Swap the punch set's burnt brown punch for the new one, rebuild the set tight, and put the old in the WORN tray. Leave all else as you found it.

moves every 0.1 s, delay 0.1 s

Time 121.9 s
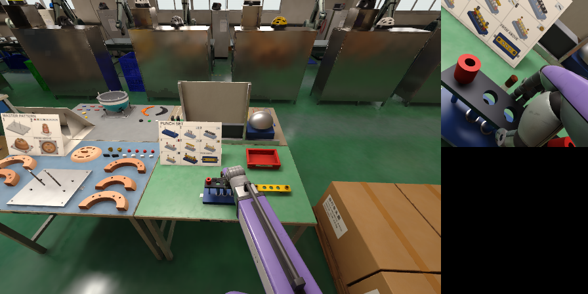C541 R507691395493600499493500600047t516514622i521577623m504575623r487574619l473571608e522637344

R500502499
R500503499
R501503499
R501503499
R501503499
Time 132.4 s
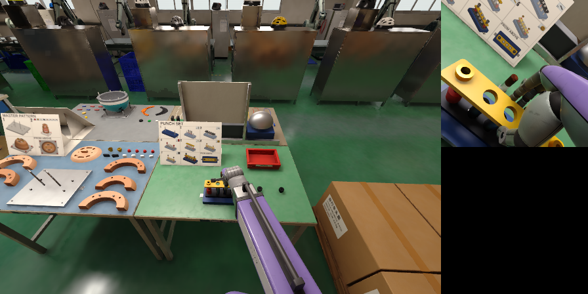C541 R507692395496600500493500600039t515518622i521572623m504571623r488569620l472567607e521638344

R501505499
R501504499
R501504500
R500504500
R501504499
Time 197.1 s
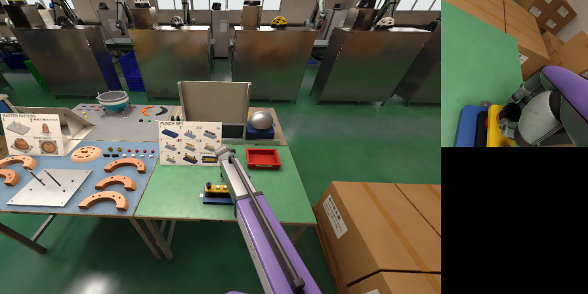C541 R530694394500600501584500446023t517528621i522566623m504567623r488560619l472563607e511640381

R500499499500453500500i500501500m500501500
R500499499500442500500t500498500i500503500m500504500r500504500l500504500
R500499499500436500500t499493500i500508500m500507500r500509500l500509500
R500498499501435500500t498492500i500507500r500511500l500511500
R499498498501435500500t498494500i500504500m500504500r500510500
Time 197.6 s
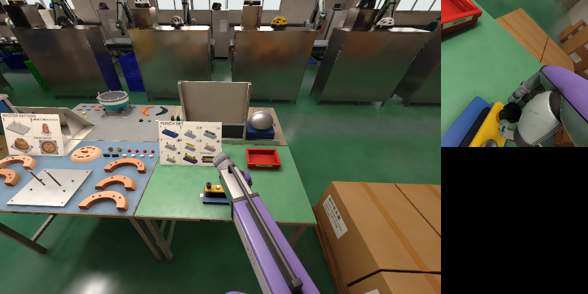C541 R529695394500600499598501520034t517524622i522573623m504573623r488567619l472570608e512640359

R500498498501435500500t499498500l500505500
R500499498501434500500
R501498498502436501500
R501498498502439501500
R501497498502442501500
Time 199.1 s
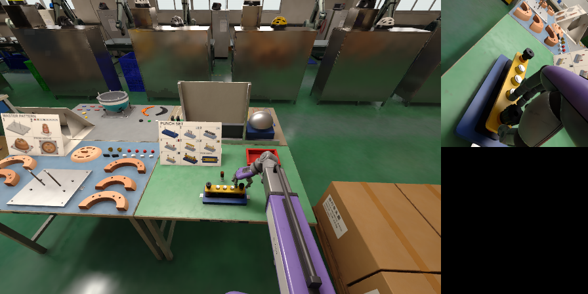C541 R529694392501600500400501504040t515520622i522575623m504575623r488575619l472577607e555640370

R502499501499440500500t500503501i499496500m500497500r500497500l501496500
R501499501500449500500t500507501i499492500m500493500r500493500l501493500
R501499500500463500500t500510500i500491500m500490500r500490500l500493500
R501499500500480500500t499505500i500493500m500495500r500495500l500493500
Rt499500500i500495500m500495500r500495500l500494500
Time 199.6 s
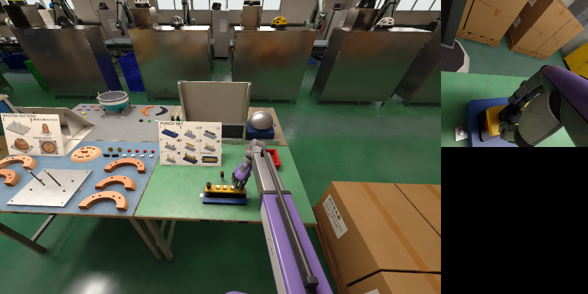C541 R530694393500600500434500425028t516526622i521568623m504569623r488569619l473571607e546641391

Rt500504499m500499500r500494500l500493500
Rt501511497i500493499m500498499
R501499499500502500500t501514495i500493498m500498498
R501499499500517500500t501509497i500495499m500499499
R500499498500536500500t501511497i499493499m500496499r500498500l500498500
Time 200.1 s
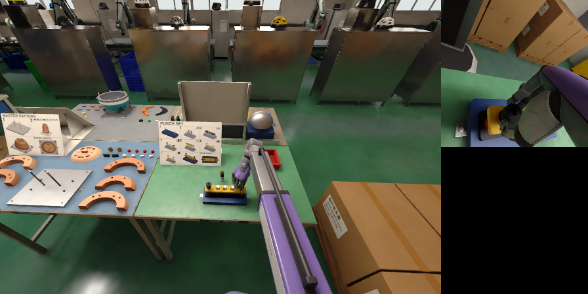C541 R530694393500600500439500421023t515528622i521565623m504566623r488561619l472563607e544641392

R500499498500552500500t501512497i499492498
R500499498500559500500t502514496i499490498m501495499
R499499499501563500500t502516495
R499499499501564500500t503518494i499489497m501495498
R500499499501564500500t503519494m500494498
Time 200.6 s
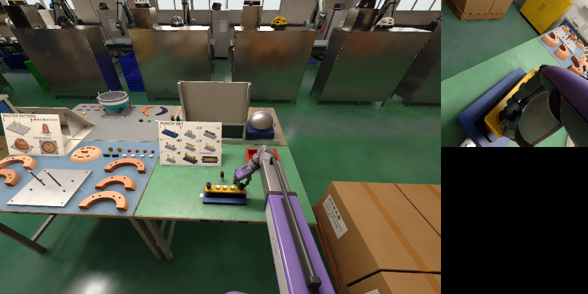C541 R529694393501600499401501488022t515528622i521564623m504566623r488559619l472561607e555640376

R500499499501564500500
R500499499501564500500
R500499499502563500500
R500499499502561499500
R500499499502557499500
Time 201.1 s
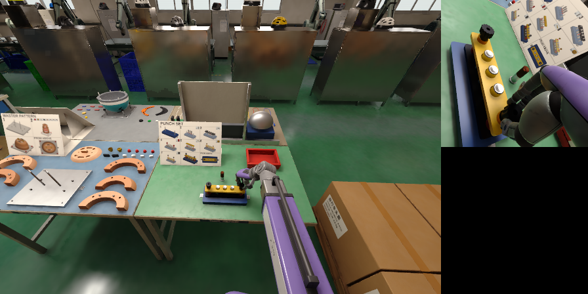C541 R529695393500600498440501580021t515529622i521565623m503566623r488559619l472561607e548640349

R500499499501556499500
R500499500501555499500t503516494i499486497m501492497
R500499500501556499500
R501499500501560499500
R501499500500563499500
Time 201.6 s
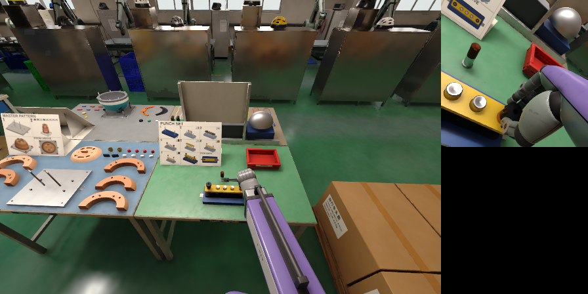C541 R528694393499600499527501596021t516531621i521566623m504567623r488559619l472561607e530639342

R502499500500564498500t501514495
R502499500500564498500
R502499499499564499500
R502499499499564499500
R501499499499563500500
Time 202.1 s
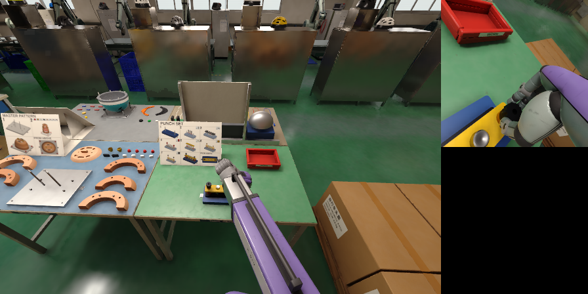C541 R529694394499600501597501525021t517530622i521565623m504566623r488559619l472561607e511640359

R501499499499559499500t499510497i500492498m500496499
R501499498499548500500t500502500i500499500m500499500
R501499498499527500500t500499500i500501500m500501500r500501500
R501499499499495500500m500501500l500501500
R500500499499468500500i499501500m500501500r500502500l500502500
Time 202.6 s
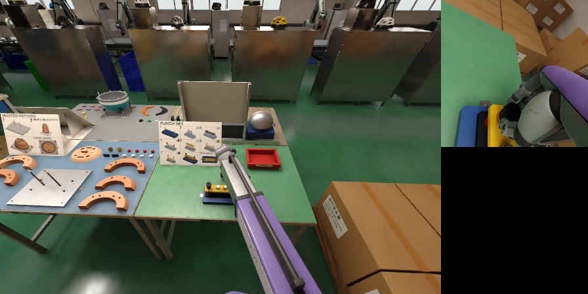C541 R529694394500600501583500445024t517528622i522567623m504567623r488559619l472561607e511641381

R500499499500449500500t500499500m500502500r500502500
R500499499500440500500t500496500i500504500m500504500r500505500l500505500
R500498499501435500500t498492500i500509499m500508500r500510500l500511500
R499498499501435500500t498492500i500508499r500512500l500511500
R499498498501436500500t498496500i500504499m500503500r500510500l501508500
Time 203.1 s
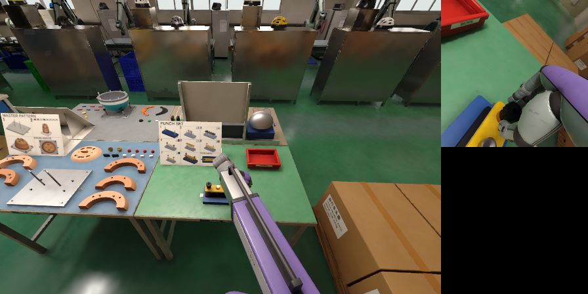C541 R529695394500600499596501527036t517522622i521574624m504573623r488567620l472569608e512640357

R500499498501436500500r500506500
R500499498501436500500l500504500
R501498498502436501500
R501497498502439501500
R502497498502443501500
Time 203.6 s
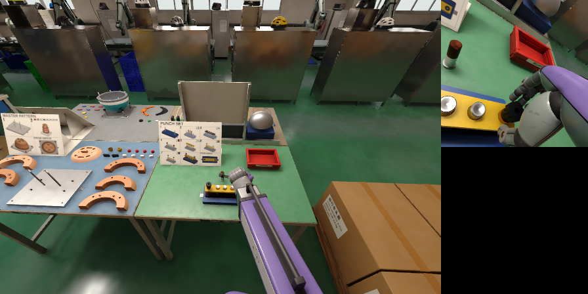C541 R528695393500600498525502597040t515520622i521575623m504575623r488576620l473577607e532640342

R502498499502445501500
R503498500502444501500
R503498500502442501500
R503498500501439501500
R502498500501436501500
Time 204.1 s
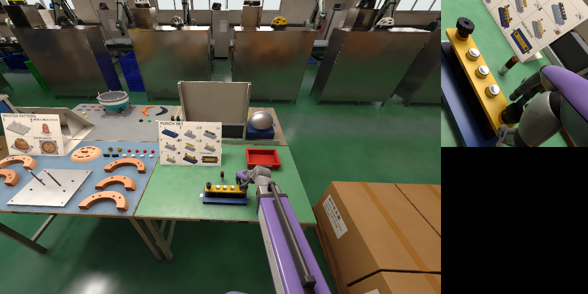C541 R528695393501600499447501585040t515520622i521575623m504575623r488576620l472577607e546640347

R502498500500435501500
R503498500500435501500
R503499500499436501500
R503499501499436501500
R503499501499437500500t500501500i500501500m500499500r500499500l500499500
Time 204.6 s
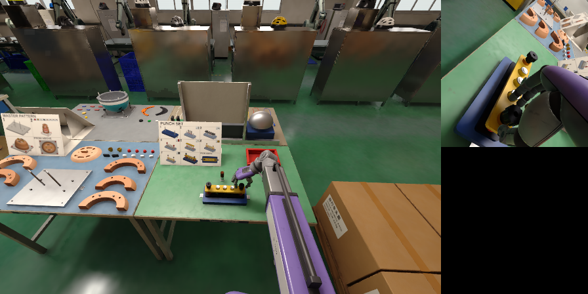C541 R529695392501600500400501496040t515520622i521575623m504575623r488576620l472577607e555640372

R502499501500443500500t500505500i500497500m500496500r500495500l500495501
R502499501500451500500t500508500i500493500m500492500r500492500l500492501
R501499500499468500500t500510500i500490500m500490500r500490500l500493500
R501499500499484500500t500504500i500490500m500495500r500495500l500497500
Rt500498500i500496500m500495500r500495500l500498500
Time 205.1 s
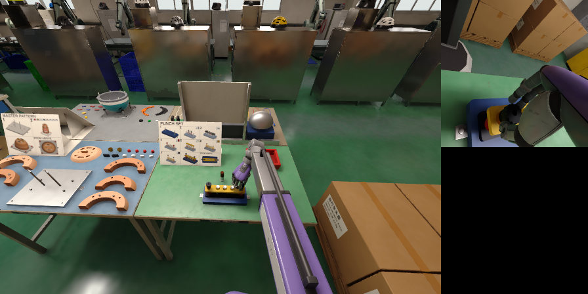C541 R530694393500600500436500423027t515526622i521569623m504567623r488568620l472570608e545641391

Ri500497500m501500500l500496500
Rt500508498m500498499r500495500l500493500
R501499499500506500500t501515496i500494498m500496498l500494500
R501499499500523500500t501515496
R500499498501542500500t501514496i499492498m500495498r500498500l500498500
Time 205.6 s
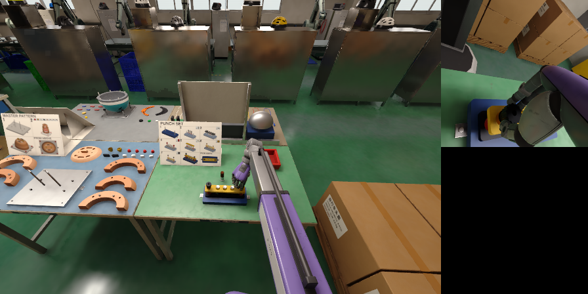C541 R529695393500600499438500422023t515527622i521565623m504565623r488561620l472563608e544641392

R500499498501555500500t501515495m501494498
R500499498501561500500t502516495i499490498
R499499498500563500500t503518494m501494498
R499499498501564501500
R500499499501564501500
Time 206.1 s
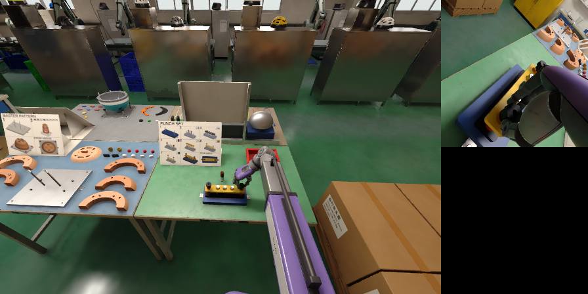C541 R529695393501600499400501494022t514528622i521565623m504565623r488559620l472561608e555641374

R500499499501564500500
R500499499501564500500
R500499499501563499500
R500499499501560500500
R499499499501557499500
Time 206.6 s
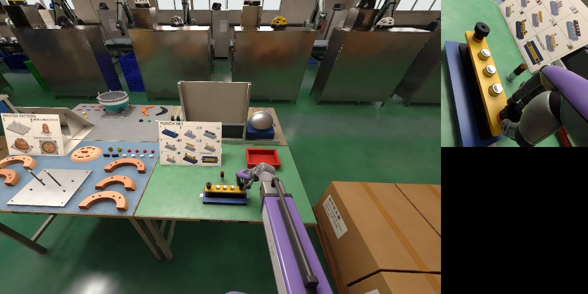C541 R529695393500600498453502588022t515529621i521566623m504566623r488559620l472561608e544640345

R499500499501555499500i499488497m500492498
R500499499501555499500
R500499499501557499500
R501499500501560499500
R501499500501563498500t503514496m501490497
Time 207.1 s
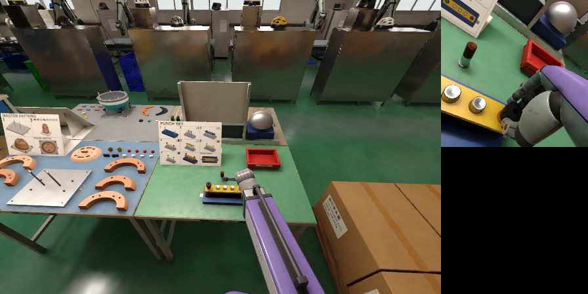C541 R529695393499600499533501594021t515530621i521566623m503566624r488559620l472561608e528640342

R501499500500565498500
R501499500500564499500
R501499500499564500500
R501499499499563500500
R501499499499564499500t500514495m501493497
